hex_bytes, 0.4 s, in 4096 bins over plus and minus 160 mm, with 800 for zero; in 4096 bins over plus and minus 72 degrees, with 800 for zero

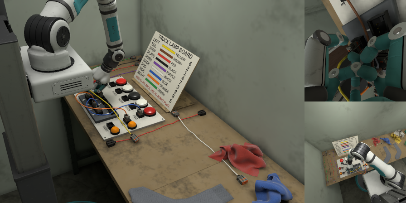R -314 826 1384, -58 81 -11, 48 23 -85, 28, tips 0 -34 146, 25 -8 108, -4 -5 133, -14 21 146, 20 6 90. Base. Camera 894, 0 54 84, 100 -1 0

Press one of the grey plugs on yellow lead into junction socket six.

7727C4603813800800D4A8007FC80F800800800800800800800800800800800800800800800
